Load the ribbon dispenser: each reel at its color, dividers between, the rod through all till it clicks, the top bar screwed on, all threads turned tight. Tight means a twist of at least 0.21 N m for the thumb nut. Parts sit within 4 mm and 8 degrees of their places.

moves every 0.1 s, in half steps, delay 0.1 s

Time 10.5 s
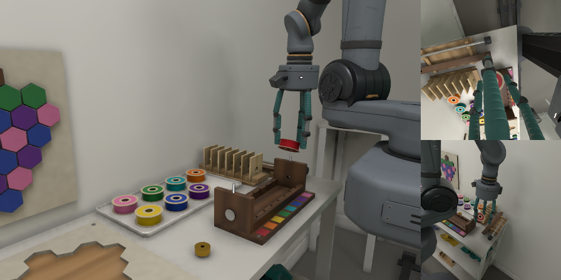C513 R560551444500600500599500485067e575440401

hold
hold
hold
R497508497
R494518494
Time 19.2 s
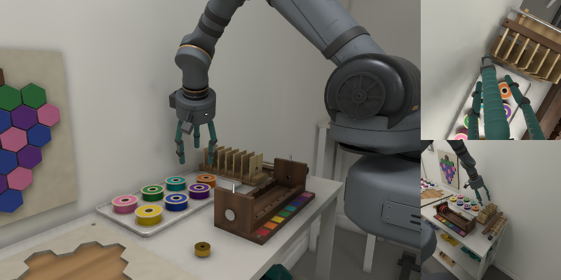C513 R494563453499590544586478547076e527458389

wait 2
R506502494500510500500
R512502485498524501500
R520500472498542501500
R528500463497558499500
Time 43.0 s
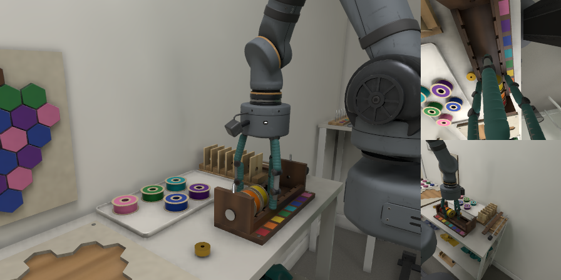C513 R532571400500600500599500485076e549448373

R499458503500498500500
R497434503504490501500
R489416506512482498500
R466422511523466494500
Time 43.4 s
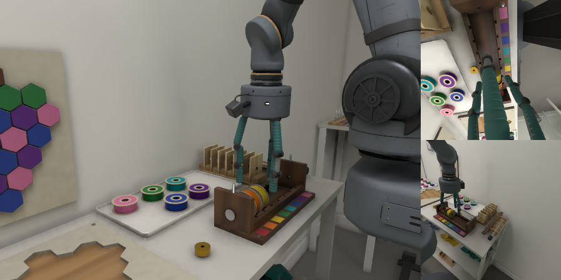C513 R531559401500600503600501490075e553444366

R438444523530452490500
R408470535535444486500
R385492542537442486500
R379506542534450489500
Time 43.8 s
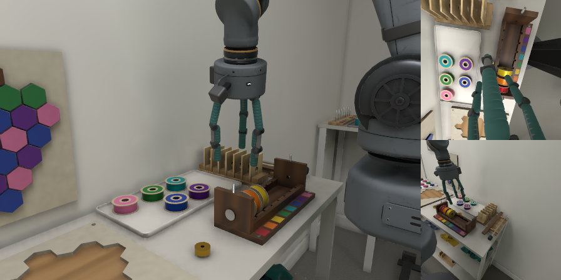C513 R516548407503596527596490526075e553443357

R378518540527460491500
R382532537517476494500
R388544537508488499500
R394550537e416562534
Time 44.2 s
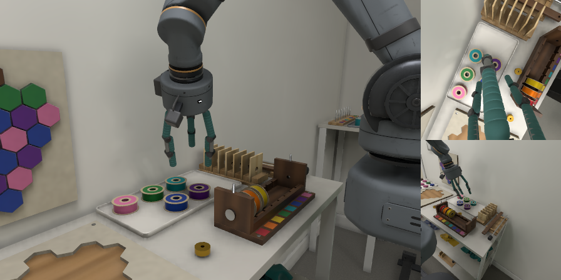C513 R490553415501590543586477546075e534450361

R404548534e423562534
R427538522
R451526516
R476512510
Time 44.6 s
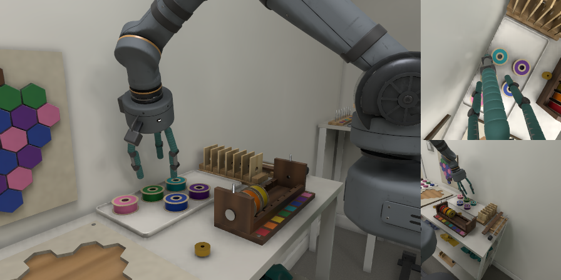C513 R471562421501590544585477546075e517463369

hold
hold
hold
hold
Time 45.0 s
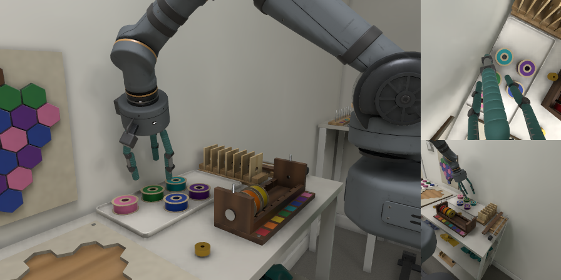C513 R469563422499590544586478547076e515465370

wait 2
R500512500
R499526498
R499538498
R500542500
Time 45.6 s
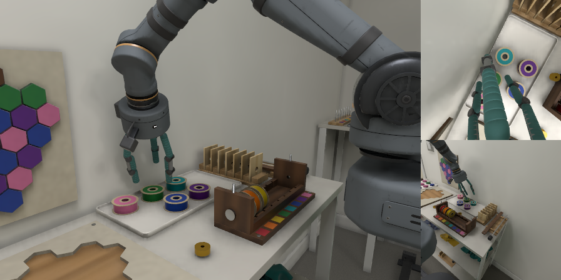C513 R469565422499590544586478547075e514466370

R501534502
R500520500
hold
hold
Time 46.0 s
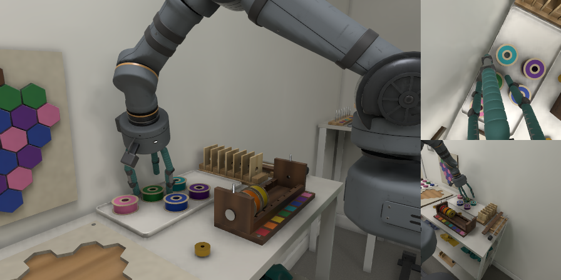C513 R469572422499590544586478547076e512470371

R500500500
hold
R500500500500500500490
R500500500
hold
